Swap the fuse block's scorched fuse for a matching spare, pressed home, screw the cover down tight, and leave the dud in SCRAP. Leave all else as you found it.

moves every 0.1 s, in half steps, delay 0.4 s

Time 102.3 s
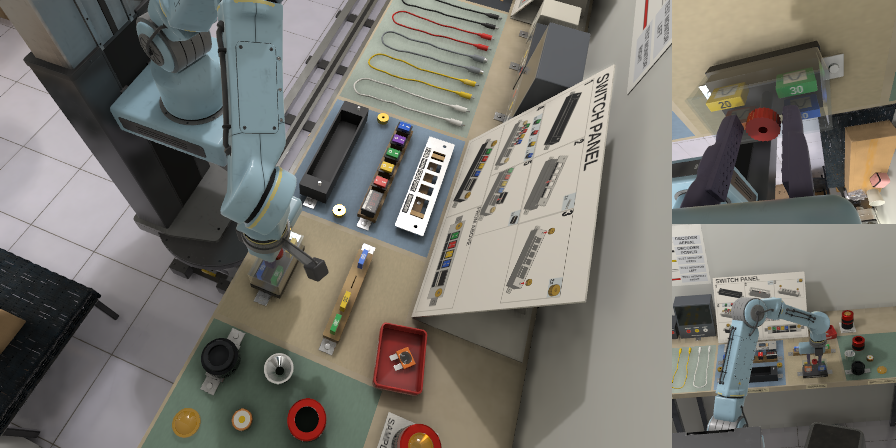C560 R483663323500600500472500404034e473570392

R510500511501388502500
R507500515501386502500
R503500516500388500500
R501500515500388500500
R499500515500388500500
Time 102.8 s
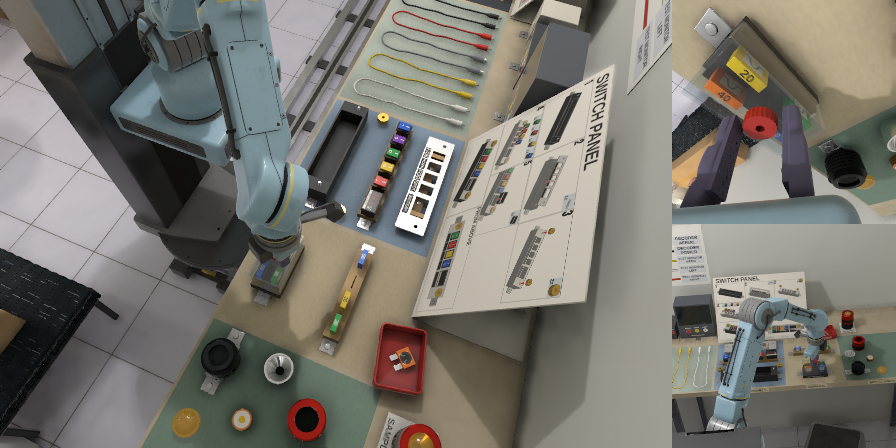C560 R487663324500600500572500431034e464567389

R494500515501388502500
R492500513499388503500
R491500511500388500500
R486500509500388500500e458496486
R485500505500388500500
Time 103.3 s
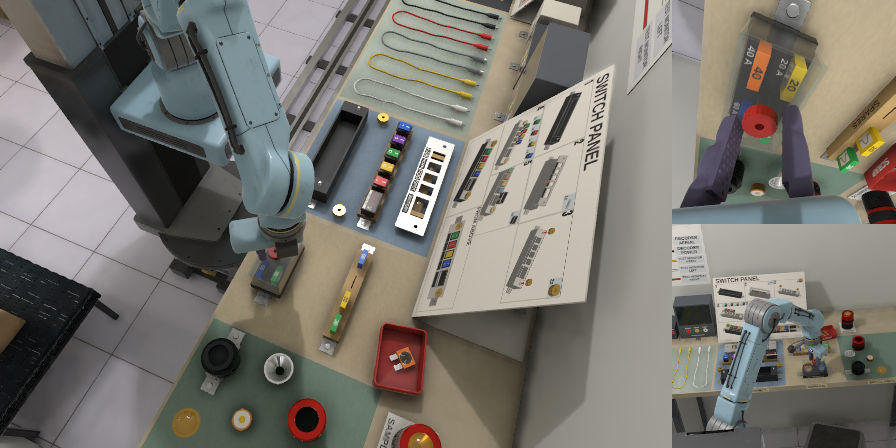C560 R488663328500600501590500543034e454565386

R484500503501390502500
R485500499501394502500
R485500494500394500500
R487500492500392500500
R489500491501392502500
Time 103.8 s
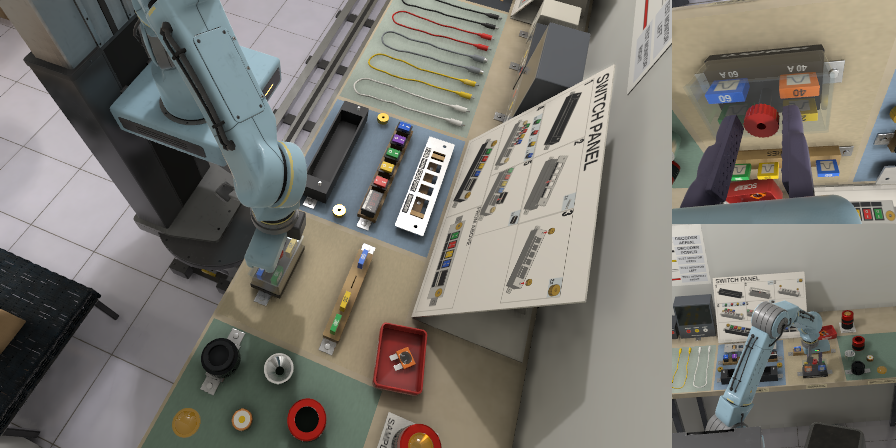C560 R485663330500600500515500599034e446564384

R490500489501394502500
R493502485500396500500
R498500486500402500500
R503500491503418501500e475516476
R506500494503442501482
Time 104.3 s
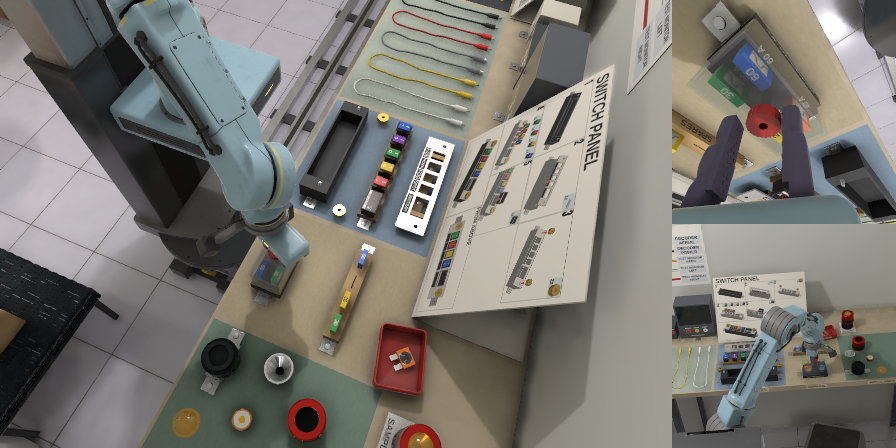C560 R482663329499600500423500563034e437565380

R503502495500472500500
hold
hold
hold
hold
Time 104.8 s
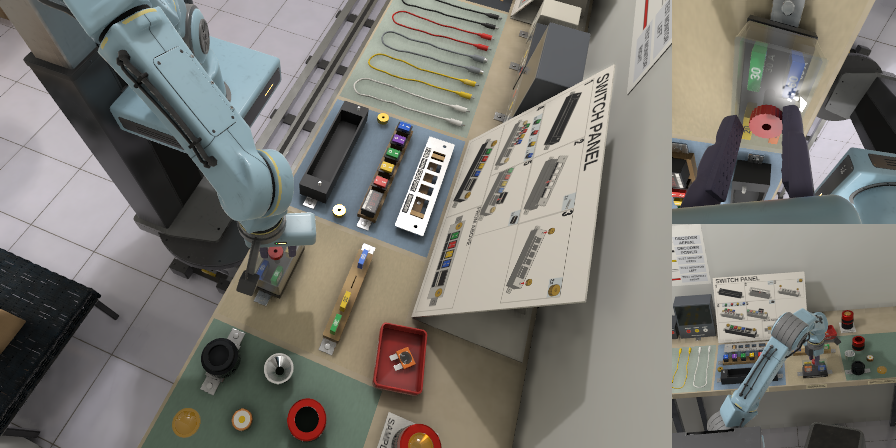C560 R481663326500600501401500487033e431569374

R501500502500510500500
R501500504500534500500
R502500508499562498500
R503500510499586498500
R506500511499602498500
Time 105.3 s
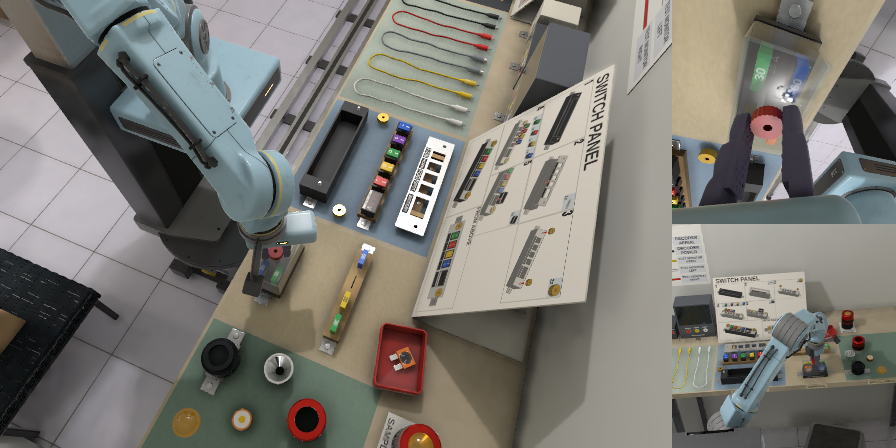C560 R481663326500600500401500484024e430569374

R508500510499606498500
R509500510499606498500
R513500506499606498500
R515500506499608498500
R513500502497608499500
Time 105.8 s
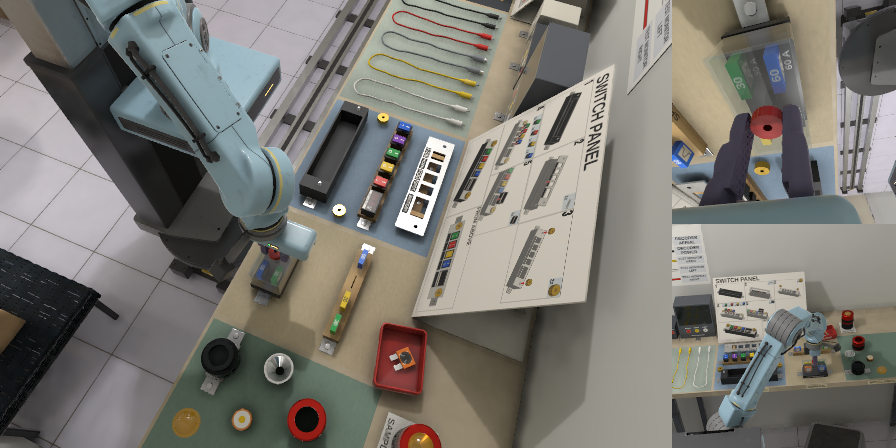C560 R482663328499600501411499546024e435566378

R515500499497610499500
R516500497497612499500
R515500495497610499500
R512500492497612499500
R511500490497612499500
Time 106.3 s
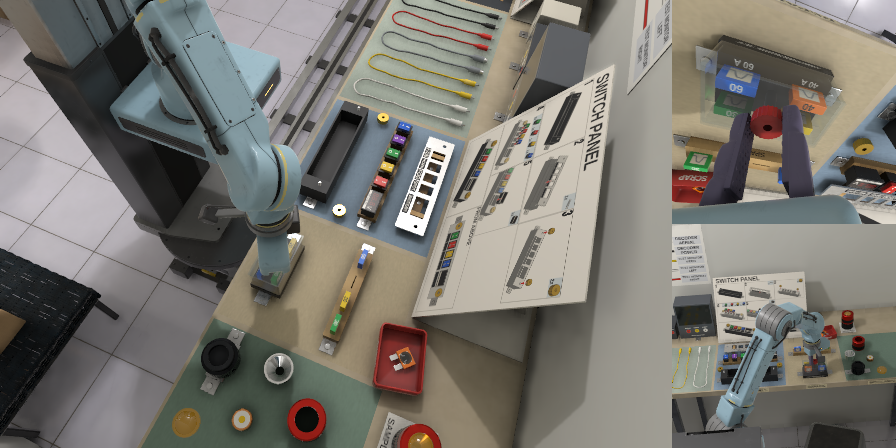C560 R484663330499600501494499600024e444564383

R509500489499614498500
R506500487500610500500e527506506
R504500486500612500500
R502500487499612498500
R498500488499610498500
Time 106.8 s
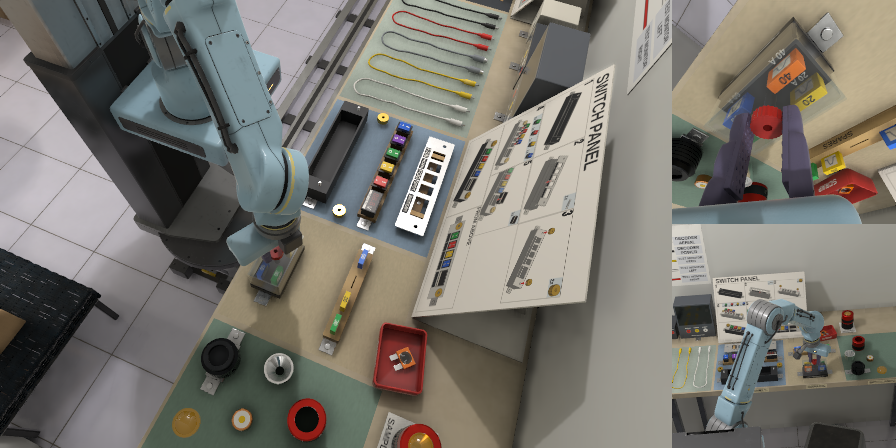C560 R487664328500600501585500552024e454565386

R496500489500614500500
R494500489500612500500
R491500492500614500500
R490500495500610500500
R491502497500608500500
